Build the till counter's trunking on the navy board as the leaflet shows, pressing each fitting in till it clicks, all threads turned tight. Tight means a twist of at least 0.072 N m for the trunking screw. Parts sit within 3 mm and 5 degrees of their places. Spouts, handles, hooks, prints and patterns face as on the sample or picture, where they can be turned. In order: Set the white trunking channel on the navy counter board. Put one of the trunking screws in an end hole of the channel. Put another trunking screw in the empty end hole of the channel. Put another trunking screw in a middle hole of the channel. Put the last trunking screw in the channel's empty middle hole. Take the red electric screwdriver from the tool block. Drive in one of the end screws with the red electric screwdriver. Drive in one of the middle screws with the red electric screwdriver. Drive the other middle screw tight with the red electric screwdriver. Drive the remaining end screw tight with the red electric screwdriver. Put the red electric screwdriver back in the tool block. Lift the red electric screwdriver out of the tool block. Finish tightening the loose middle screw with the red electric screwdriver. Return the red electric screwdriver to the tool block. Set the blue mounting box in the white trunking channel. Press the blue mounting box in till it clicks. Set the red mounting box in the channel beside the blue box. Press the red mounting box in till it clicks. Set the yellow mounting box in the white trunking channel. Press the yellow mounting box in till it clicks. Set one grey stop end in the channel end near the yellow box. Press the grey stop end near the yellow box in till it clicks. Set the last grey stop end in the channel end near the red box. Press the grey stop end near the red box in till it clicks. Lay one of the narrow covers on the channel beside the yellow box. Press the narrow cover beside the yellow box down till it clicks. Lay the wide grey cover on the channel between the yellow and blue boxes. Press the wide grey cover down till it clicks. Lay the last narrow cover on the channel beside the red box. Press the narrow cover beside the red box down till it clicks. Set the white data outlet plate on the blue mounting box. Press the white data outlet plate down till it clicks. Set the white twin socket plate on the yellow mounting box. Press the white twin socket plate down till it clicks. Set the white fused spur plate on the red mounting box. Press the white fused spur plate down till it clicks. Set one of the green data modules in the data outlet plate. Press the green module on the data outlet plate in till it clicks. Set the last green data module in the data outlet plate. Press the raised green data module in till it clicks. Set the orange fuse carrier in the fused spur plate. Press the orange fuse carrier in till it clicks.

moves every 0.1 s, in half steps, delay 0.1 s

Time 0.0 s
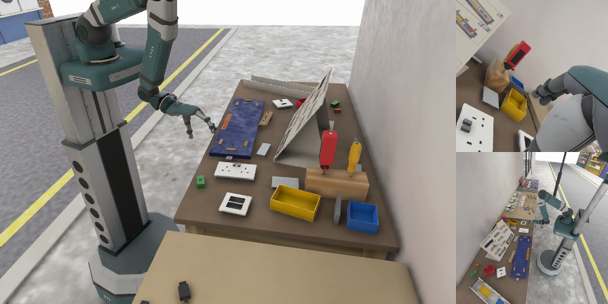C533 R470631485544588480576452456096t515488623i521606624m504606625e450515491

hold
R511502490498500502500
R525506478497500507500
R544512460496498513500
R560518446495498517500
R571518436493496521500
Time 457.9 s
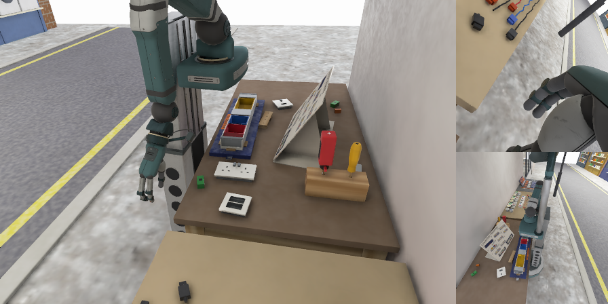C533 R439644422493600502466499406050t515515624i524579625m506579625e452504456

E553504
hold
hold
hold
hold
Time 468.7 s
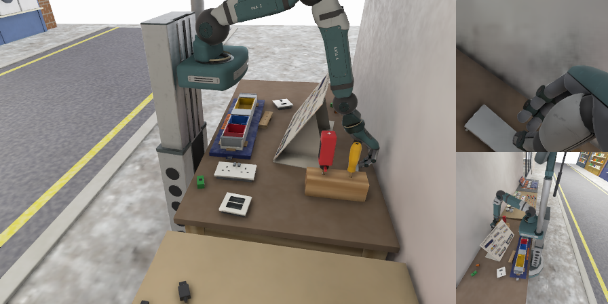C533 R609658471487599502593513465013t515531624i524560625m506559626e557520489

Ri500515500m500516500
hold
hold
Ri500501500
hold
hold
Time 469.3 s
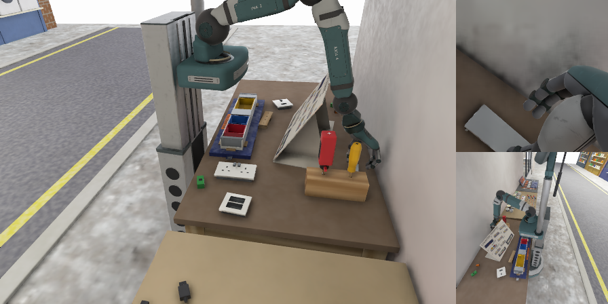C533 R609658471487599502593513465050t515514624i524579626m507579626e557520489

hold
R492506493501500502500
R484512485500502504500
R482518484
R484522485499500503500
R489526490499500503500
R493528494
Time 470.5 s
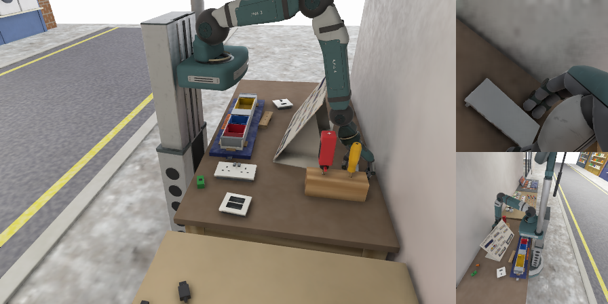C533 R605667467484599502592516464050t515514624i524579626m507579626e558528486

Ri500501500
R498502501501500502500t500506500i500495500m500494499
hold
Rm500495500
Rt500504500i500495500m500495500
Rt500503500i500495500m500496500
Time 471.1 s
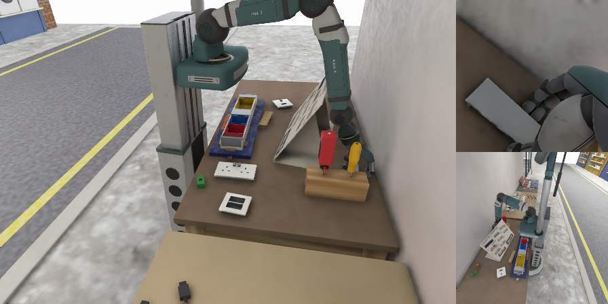C533 R605667467484599502592516464040t515519624i524574625m506573625e558528486

Rt500503500i500495500m500495500
Rt500504500i500495500m500495500
Rt500499500i500495500m500501500
Rt500503499i500499499m500499499
hold
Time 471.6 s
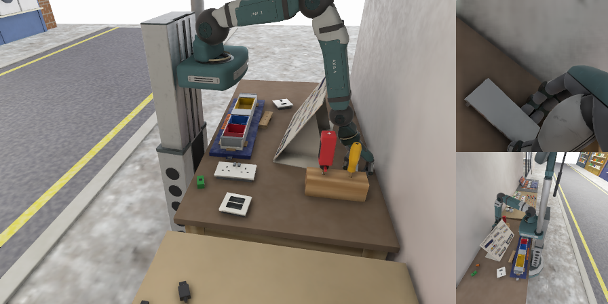C533 R605667467483599503592517464033t515521624i524568626m507569626e558528486

Rt500506500i500499500m500498500
Rt500504500
hold
hold
R503500492499500498500
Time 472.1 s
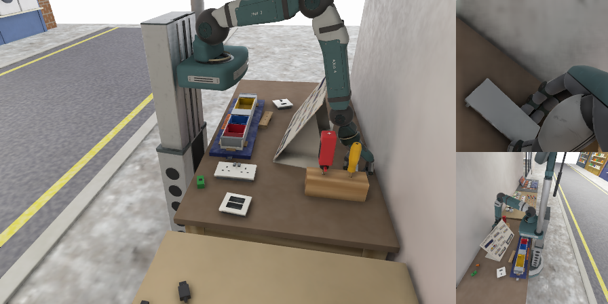C533 R605667467483599503592517464033t515521624i524569626m507569626e558528486

R505502487498500496500
R507502486496500495500
R507502486
R505502487497500497500
R505502487496500495500
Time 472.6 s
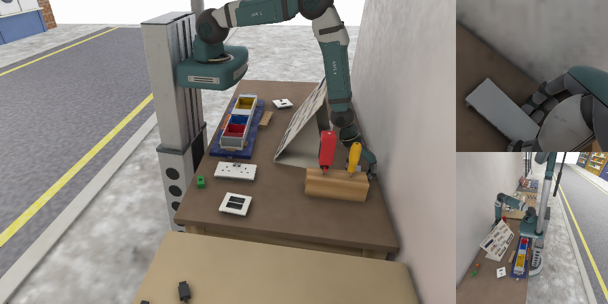C533 R607667464486599500592513464033t515521624i524569626m507569626e558529485

R505502487496500495500
R503502488496500495500
R503502488496500495500
R504502489496500495500
R505502491496500495500
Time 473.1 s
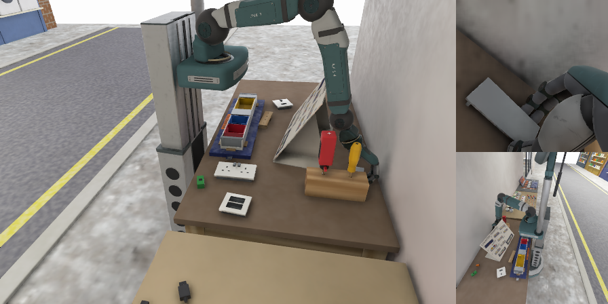C533 R608667461490599497593508464033t515521624i524569626m507569626e557530483

R505502491496500495500
R505502491
R503502492498500496500
R500502496498500496500
hold
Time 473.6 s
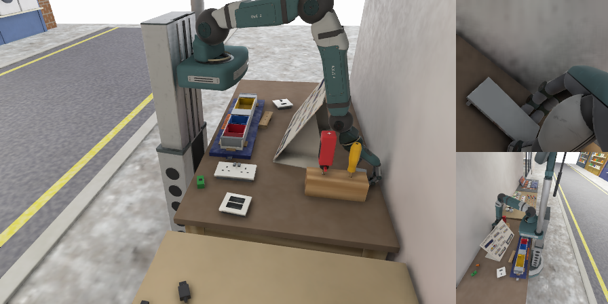C533 R609668459493600494593504464033t515521624i524569626m507569626e557531482

hold
Rt502506499i499497499m500497499
Rt502507499i499496499m500496499
hold
Rt501507499
hold
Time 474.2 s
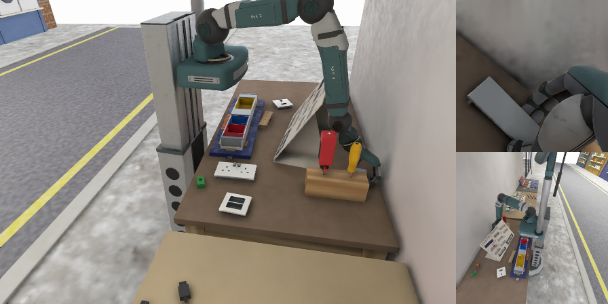C533 R609668458494600494593504464032t516521624i524569626m507568626e557531482

hold
R500484500
R500466500
R502452499
R500452500
R500470500
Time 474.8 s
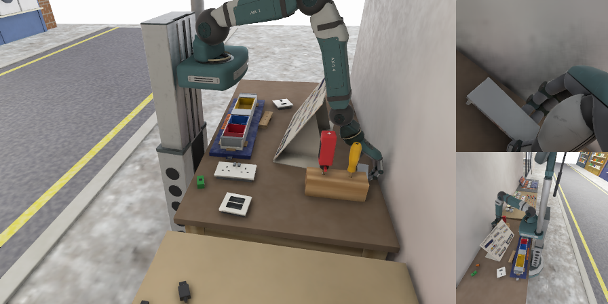C533 R609660458494600494593503464032t516521624i524569626m507568626e556525483

R500490500
hold
hold
R498474505
R494448511500498500500
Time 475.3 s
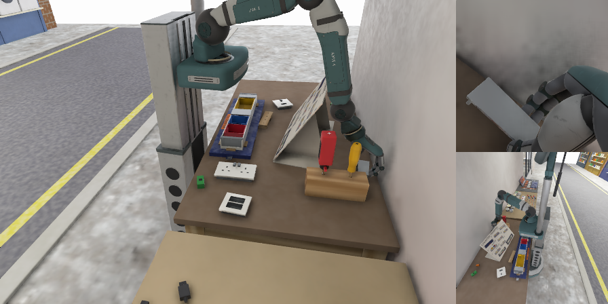C533 R609656459494600494593504464032t516521624i524569626m507568626e555520484

R489424514
R483410516500498500500t499507499
R477406517
R469406518
R463410521
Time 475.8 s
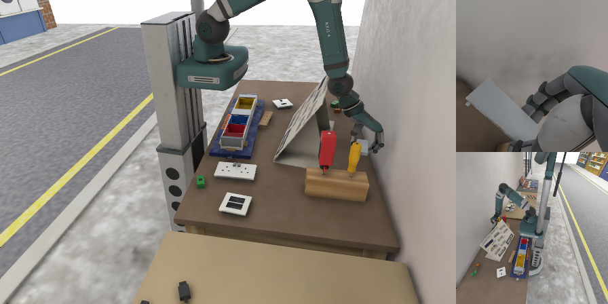C533 R605635463494600494594503465032t515521624i524569626m507568626e548504488

R457414522
R452416524
R447418524
R447418524
R446418522
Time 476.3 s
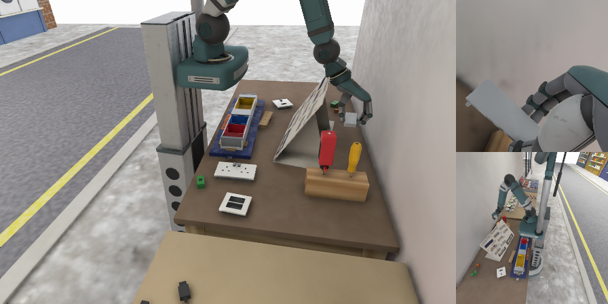C533 R592612469495600494594503465032t515521624i524569626m507568626e531483497

R442422513501504502500
R437432496501508502500
R431452470502516504500
R431472444502522504500
R433488425502526504500
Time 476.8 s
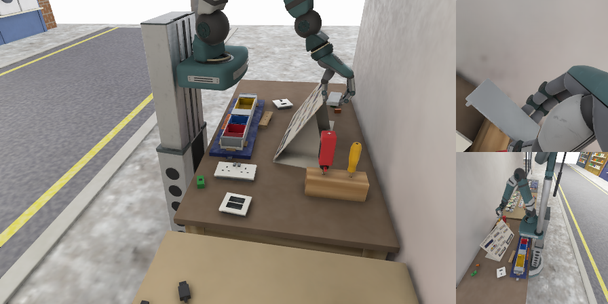C533 R574594466493600495589504455032t515521624i524569626m507568626e506469506

R434496418502528504500
R433500416502528504500
R430500418502528504500
R424500420501528502500
R420500424501528502500
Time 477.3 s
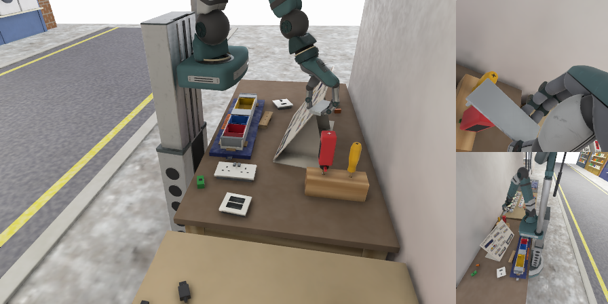C533 R558594448490600499577507436032t515521624i524569626m507568626e502469502

R414502431501528502500
R408502438501528502500
R406500442502528504500
R405502444502528504500
R407512445501528502500
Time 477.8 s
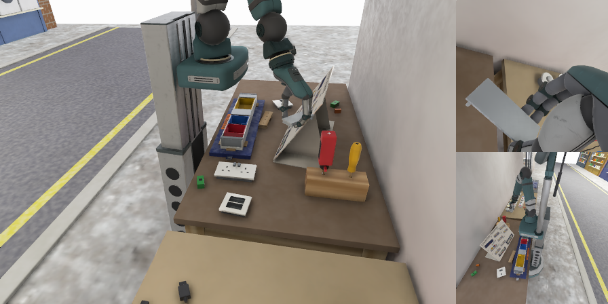C533 R536594433489599504558509419032t515521624i524569626m507568626e496469499

R411526448501528502500
R431554459501520502500t501507499i500497499m499496498
R455580472501512502500
R476596485
R490600493
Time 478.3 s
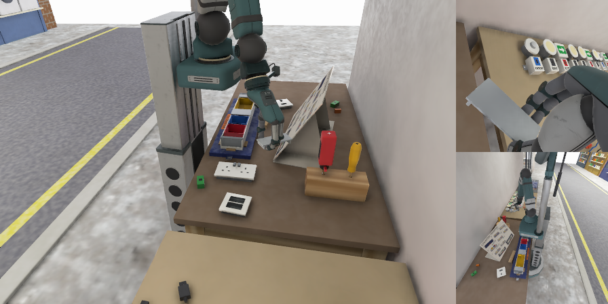C533 R520607423489599507542511410032t516521624i524569625m506568625e495473486

R495602498
R497600499
R498600501
R500602500
R500600500
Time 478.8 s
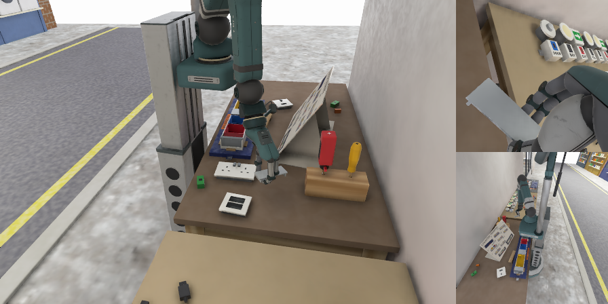C533 R519634423489599507542511410032t516521624i524569625m506568625e503490463

R500598500
R500590500
R500580500
R501560502
R501542502
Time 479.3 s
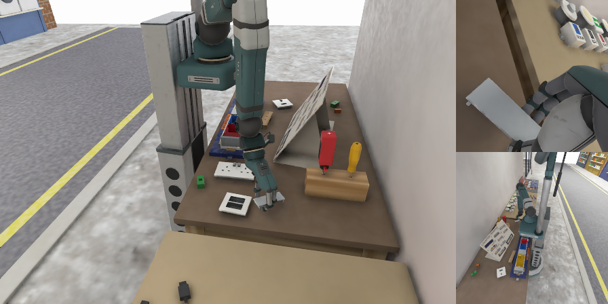C533 R519659423489599507542511410032t516521624i524569625m506568625e508513447

R500522500
hold
hold
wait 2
R499502503502504499500
R499504503505506498500
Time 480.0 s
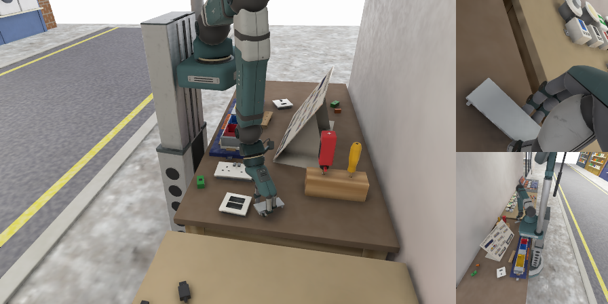C533 R519663423489599507542511410032t516521624i524569625m506568625e509519445

R498506501505508498500
R498504501505508498500
R498504501505506498500
R500504500505506498500
R500506500505508498500
